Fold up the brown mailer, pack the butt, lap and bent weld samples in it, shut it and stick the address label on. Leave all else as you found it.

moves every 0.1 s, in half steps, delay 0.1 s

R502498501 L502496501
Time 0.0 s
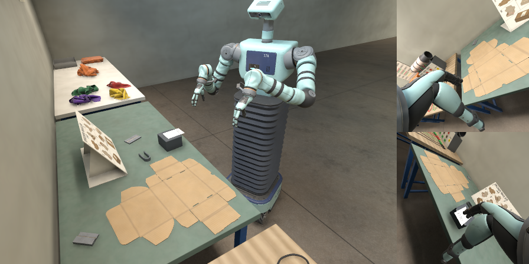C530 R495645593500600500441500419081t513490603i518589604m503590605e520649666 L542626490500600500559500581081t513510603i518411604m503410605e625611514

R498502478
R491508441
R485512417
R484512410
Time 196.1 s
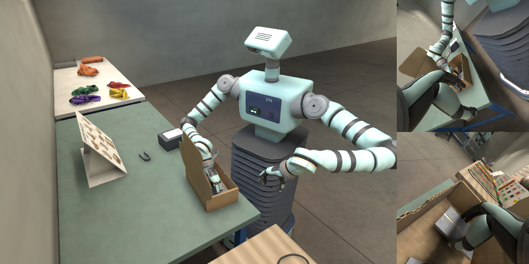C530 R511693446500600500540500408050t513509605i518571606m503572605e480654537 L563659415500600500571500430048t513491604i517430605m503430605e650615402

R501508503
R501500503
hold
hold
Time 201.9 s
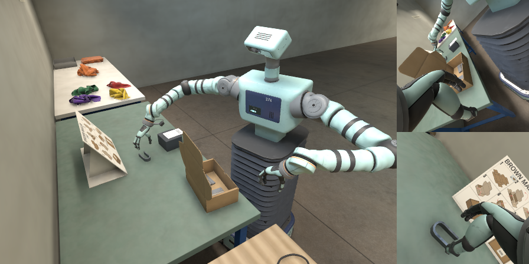C530 R415679526501600500425501434065t512501604i518578606m504578605e476622599 L563659416500600500571500430048t513491604i517430605m503430605e650615402

hold
hold
hold
hold
hold
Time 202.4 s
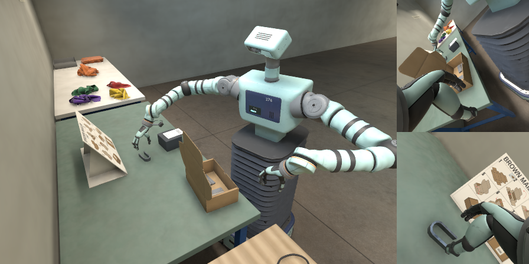C530 R414679526500600500423500436065t512501604i518578606m504578605e476623598 L563659416500600500571500430048t513491604i517430605m503430605e650615402

R503496499
hold
R504496500
hold
hold
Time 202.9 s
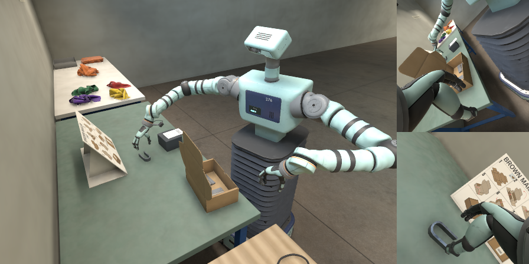C530 R414679525500600500423500436065t512501604i518578606m504578605e476623598 L563659416500600500571500430048t513491604i517430605m503430605e650615402

R503528499t500503500i500498500m500497500
R502558496t500505500i500496500m500495500
R502562496
R504552497i500499500m500499500
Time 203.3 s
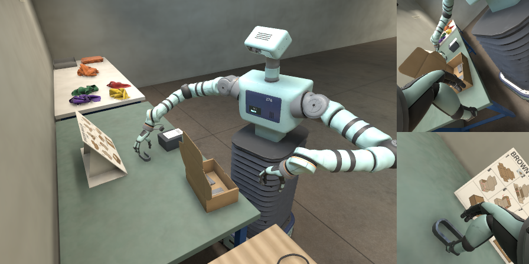C530 R414688525500600500423500436058t512504604i518575606m504575605e476627597 L563659416500600500571500430048t513491604i517430605m503430605e650615402

R504542500t501511500i499494500m500497500e508538489
R503530499t500502500i500499500m500499500
R502514501t500498500
hold
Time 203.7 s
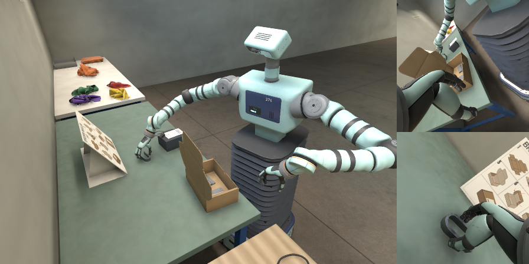C530 R414697524500600500423500436050t513510605i518572606m504573605e478635595 L563659416500600500571500430048t513491604i517430605m503430605e650616402

Rt500497500
hold
Rt500502500i500498500m500497500
Rt500505500i500496500m500495500
Ri500496500
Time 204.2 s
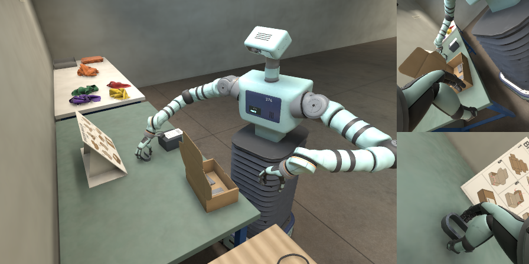C530 R414697525500600500423500436050t513508605i518571606m504570605e478635595 L563659416500600500571500430048t513491604i517430605m503430605e650616402

Rt500504500i500496500m500495500
Rt500504500i500495500m500495500
Rt500504500i500495500m500495500
Rt500504500i500495500m500498500
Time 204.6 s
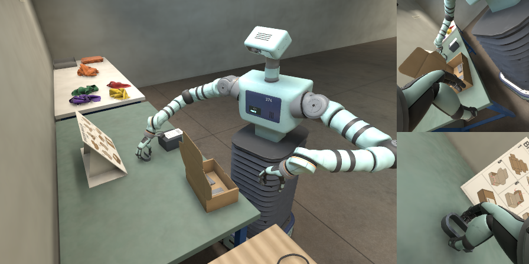C530 R414697525500600500423500436041t513512605i518566606m504565605e478635595 L563659416500600500571500430048t513491604i517430605m503430605e650616402

Rt500504500i500494500m500501500
Rt500500499i500499500m500499500
Rt501508499i500495499m500496499
Rt501517497i499489498m500493499
Rt502522495i499486497m500492498
hold
Rt502522495i500485497m500491498
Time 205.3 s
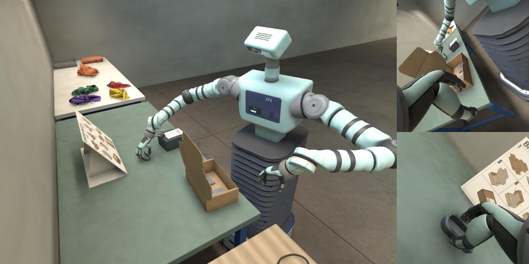C530 R414697525500600500423500436035t513515604i518563605m504563605e478635595 L563659416500600500571500430048t513491604i517430605m503430605e650616402

hold
Ri499485496
hold
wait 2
R502492501
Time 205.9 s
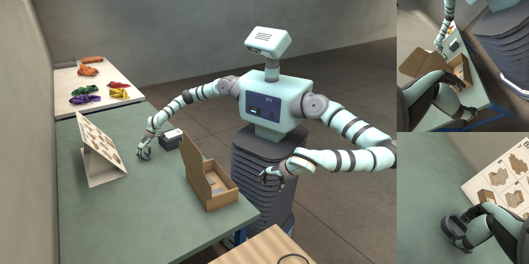C530 R414697525500600500423500436035t513515604i517562605m504562605e478635595 L563659416500600500571500430048t513491604i517430605m503430605e650616402

R502490501
R502488501
R506476501500498500500
R513460498498496499500
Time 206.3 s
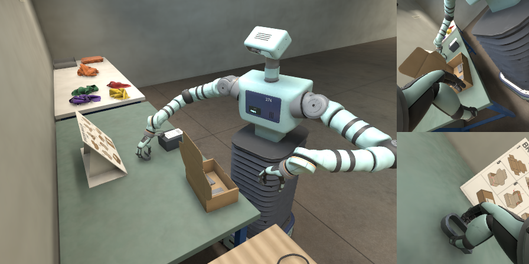C530 R414694525500600500424500435035t513515605i517562605m504562605e478633595 L563659416500600500571500430048t513491604i517430605m503430605e650616402

R523448494498490499500t501523494i500486497m500493498
R539442491500484500500
R557444487500478500500
R572448484500472500500
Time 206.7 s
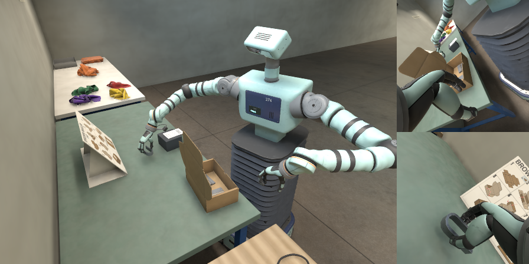C530 R421685523500600500430500429035t513515604i517562605m503562605e478627599 L563659416500600500571500430048t513491604i517430605m503430605e650615402

R585452482500468500500
R591456478501464498500
R595462478499462497500
R595466478499464497500
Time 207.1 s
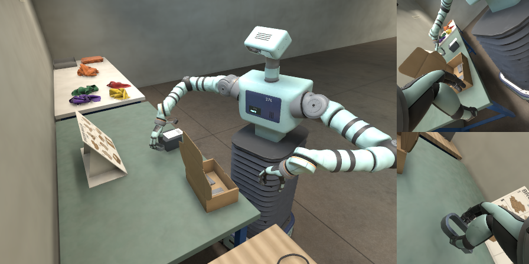C530 R441675518499600500453500412035t512515604i517562605m503563605e479615605 L563659416500600500571500430048t513491604i517430605m503430605e650616402

R599470480499464497500e504478509
R601474481499464497500
R602478482500464500500
R601482481500464500500
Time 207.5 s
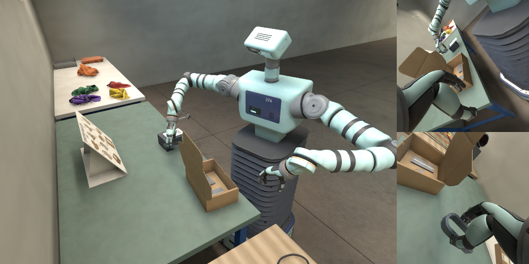C530 R460670513500600500475500403035t512515604i517562605m503563605e480611606 L563659416500600500571500430048t513491604i517430605m503430605e650616402

R596486474499466497500
R589486461499468497500
R578490444499472497500e471564448
R566494431500476500500e466580428
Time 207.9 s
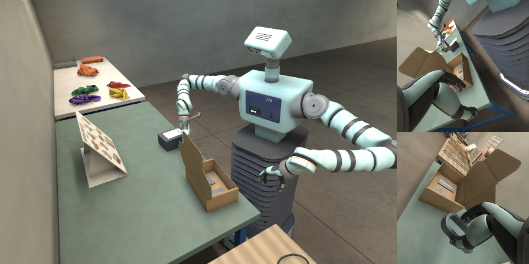C530 R480668506500600500499500400035t512515604i517562605m503563605e477613603 L563659416500600500571500430048t513491604i517430605m503430605e650616402

R558494420500480500500e465580404
R553496413498482499500
R552496410498482499500
R552496410498482499500
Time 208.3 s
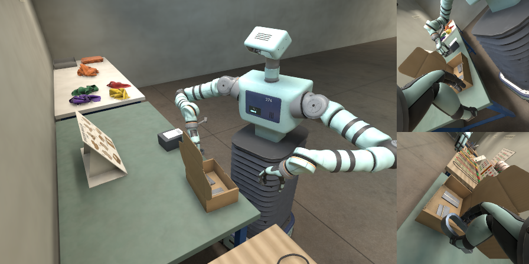C530 R492668487500600500514500401035t512515604i517562605m503563605e470630584 L563659416500600500571500430048t513491604i517430605m503430605e650616402

R551496409498482499500
R550496411498482499500
R550496411498484499500e512528388
R549498413498484499500e519524392
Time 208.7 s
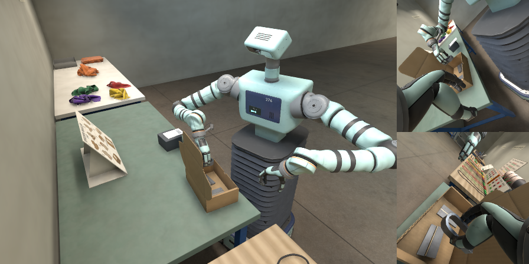C530 R502668467500600501528501404035t512515604i517562605m503563605e467638558 L563659416500600500571500430048t513491604i517430605m503430605e650615402

R547498416497484501500e523514401
R542496425497486501500e524508413
R528496452498490499500
R512496482
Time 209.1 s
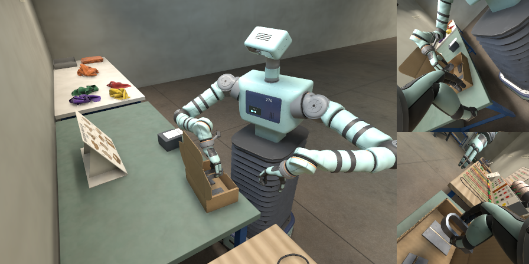C530 R512668449500600501539501408035t512515604i517562605m503563605e471641535 L563659415500600500571500430048t513491604i517430605m503430605e650615402

R502496496
hold
hold
hold
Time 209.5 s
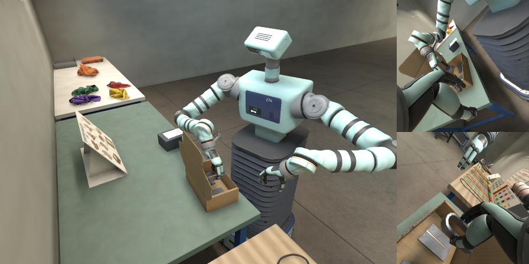C530 R512668447500600500540500408035t512515604i517562605m503563605e472642532 L563659416500600500571500430048t513491604i517430605m503430605e650615402

hold
hold
R500496504
R499496506
hold
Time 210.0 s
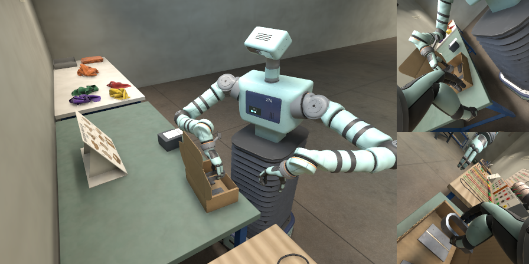C530 R512668447500600500540500408035t512515604i517562605m503563605e472642533 L563659415500600500571500430048t513491604i517430605m503430605e650616402

hold
R499496502t500522494m500492497
hold
R499516502
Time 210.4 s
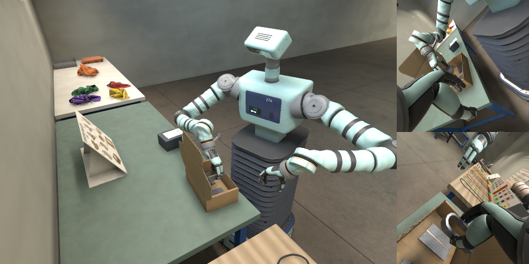C530 R512668447500600500540500408035t512515604i517562605m503563605e472642533 L563659416500600500571500430048t513491604i517430605m503430605e650615402

R496550500
R491568500
R493568501
R496558500
